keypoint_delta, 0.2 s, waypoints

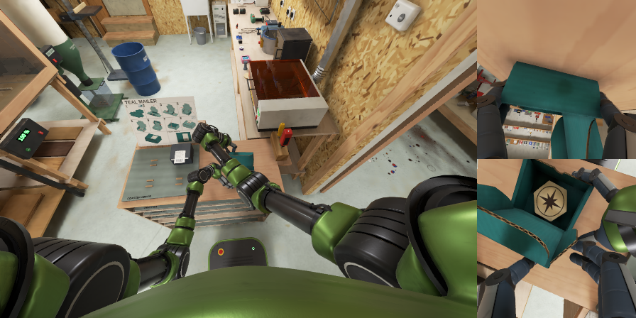R -57 750 483, 18 98 -8, -86 12 -50, 39, tips 0 -28 145, 12 28 146, -12 28 146. L -46 851 408, 70 71 7, -17 7 98, 120, tips 0 68 146, 12 -68 146, -12 -70 146. Base. Camera 1761, 0 85 52, 100 0 0

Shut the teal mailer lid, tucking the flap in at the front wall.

R515497483471507528499501507t500504500i500497500m500497500 L500501500502498485497500514t500476505i500517504m500521505
